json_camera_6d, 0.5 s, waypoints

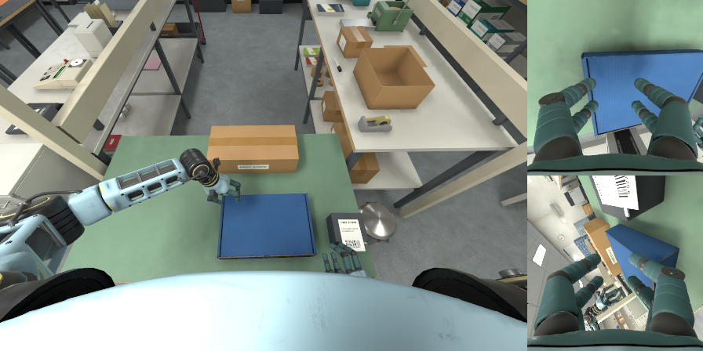R 230 250 631, -30 -59 75, -29 80 52, 36, tips 18 -26 131, 19 26 131, -19 26 131, -19 -26 131. L -128 76 707, 26 48 84, 97 -14 -21, 50, tips 19 33 131, 19 -33 131, -19 -33 131, -19 33 131. Base. Head 0 60. Camera 803, 0 -50 -87
{"right": {"position": [0.230, 0.250, 0.631], "rotation": [0.907, 0.064, 0.415, -0.294, 0.804, 0.517], "gripper": 0.036, "thumb": [0.018, -0.026, 0.131], "index": [0.019, 0.026, 0.131], "middle": [-0.019, 0.026, 0.131], "ring": [-0.019, -0.026, 0.131]}, "left": {"position": [-0.128, 0.076, 0.707], "rotation": [-0.021, -0.866, 0.499, 0.967, -0.145, -0.211], "gripper": 0.050, "thumb": [0.019, 0.033, 0.131], "index": [0.019, -0.033, 0.131], "middle": [-0.019, -0.033, 0.131], "ring": [-0.019, 0.033, 0.131]}, "base": [0.000, 0.000, 0.000], "head": [0.000, 1.050]}

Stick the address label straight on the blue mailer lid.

{"right": {"position": [0.325, 0.276, 0.611], "rotation": [1.000, 0.002, -0.003, 0.001, 0.764, 0.645], "gripper": 0.036, "thumb": [0.018, -0.026, 0.132], "index": [0.019, 0.026, 0.131], "middle": [-0.019, 0.026, 0.131], "ring": [-0.019, -0.026, 0.132]}, "left": {"position": [-0.128, 0.076, 0.707], "rotation": [-0.021, -0.866, 0.499, 0.967, -0.145, -0.211], "gripper": 0.050, "thumb": [0.019, 0.033, 0.131], "index": [0.019, -0.033, 0.131], "middle": [-0.019, -0.033, 0.131], "ring": [-0.019, 0.033, 0.131]}, "base": [0.000, 0.000, 0.000], "head": [-0.002, 1.049]}
